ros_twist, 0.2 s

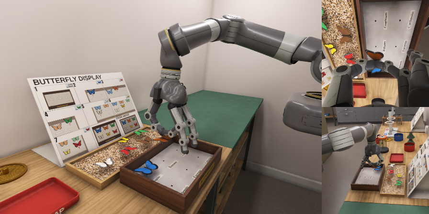R 455 359 915, 3 5 -100, -100 -2 -3, 0, tips 0 -10 158, 30 95 176, 0 7 160, -30 95 176. Base. Camera 132 819 1156, 57 -78 -26, -80 -60 5

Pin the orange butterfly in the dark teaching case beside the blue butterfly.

twist: {linear: {x: 0.012, y: 0.001, z: -0.015}, angular: {x: -0.21, y: 0.25, z: -0.25}}
gripper: {position: 0.000}
thumb: {thumb_x: 0.000, thumb_y: 0.000, thumb_z: 0.000}
index: {index_x: 0.000, index_y: 0.000, index_z: 0.000}
middle: {middle_x: 0.000, middle_y: 0.000, middle_z: 0.000}
ring: {ring_x: 0.000, ring_y: 0.000, ring_z: 0.000}
cmd_vel: {linear: {x: 0.000, y: 0.000}, angular: {z: 0.00}}
